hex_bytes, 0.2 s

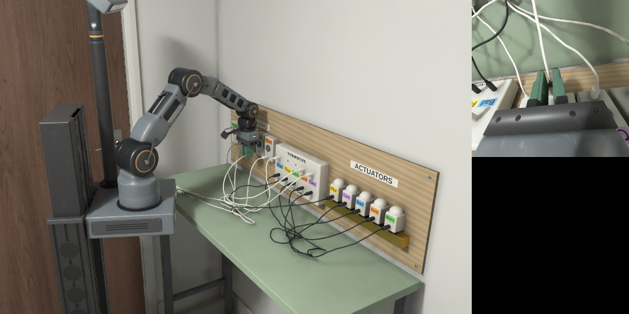R 48 674 1850, 2 100 1, -52 0 85, 12. Base. Camera 837, 0 35 94, 100 0 0

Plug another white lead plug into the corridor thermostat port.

77786C819800800800FFF800800800
